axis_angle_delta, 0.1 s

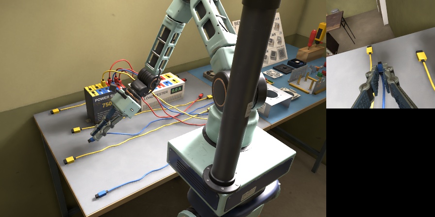R 423 243 54, 1 78 -62, 100 -1 1, 11. Base. Camera -370 523 717, 67 -49 -55, -56 -82 4

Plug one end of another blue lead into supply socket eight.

position: 0.4 -2.0 2.7; rotation: -1.00 0.04 0.06 8.8; gripper: 0.0
base: 0.0 0.0 0.0
